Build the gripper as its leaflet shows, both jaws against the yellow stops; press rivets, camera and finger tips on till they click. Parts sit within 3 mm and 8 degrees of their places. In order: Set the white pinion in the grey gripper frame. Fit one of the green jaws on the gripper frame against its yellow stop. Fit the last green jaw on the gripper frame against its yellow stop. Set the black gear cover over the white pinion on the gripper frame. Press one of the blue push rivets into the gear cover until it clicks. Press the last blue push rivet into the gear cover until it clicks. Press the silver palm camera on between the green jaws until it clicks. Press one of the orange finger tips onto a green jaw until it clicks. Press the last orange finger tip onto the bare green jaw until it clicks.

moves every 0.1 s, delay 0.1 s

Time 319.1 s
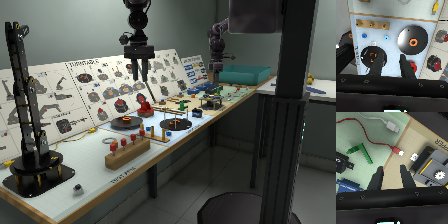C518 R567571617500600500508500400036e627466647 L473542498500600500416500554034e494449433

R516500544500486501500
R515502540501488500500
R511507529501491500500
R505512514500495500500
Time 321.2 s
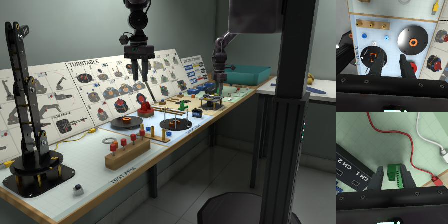C518 R574589638500600500530500405036e628468646 L473542498500600500416500554034e494449433

hold
R500499499500500500500
hold
hold
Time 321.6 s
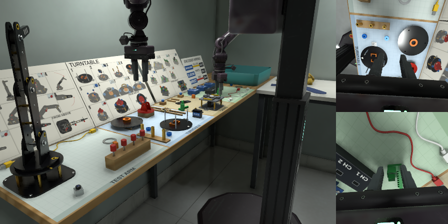C518 R574589638500600501529501404027e628468646 L473542498500600500416500554034e494449433

R501500500
R501498500
R501490500
R500479499
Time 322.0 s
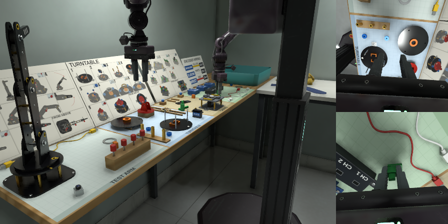C518 R574587638500600500529500404017e629468646 L473542498500600500416500554034e494449433

R500467496500499500500
R498459490500496500500
R495462478500491500500
R492471466500486500500
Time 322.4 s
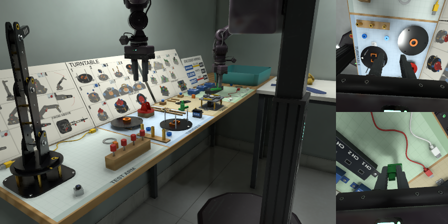C518 R572572633499600501536501407017e635463645 L473542498500600500416500554034e494449433

R489484459500483499500e481500506
R488495455500482499500e470503508
R488500454500482500500
R489501454499482500500
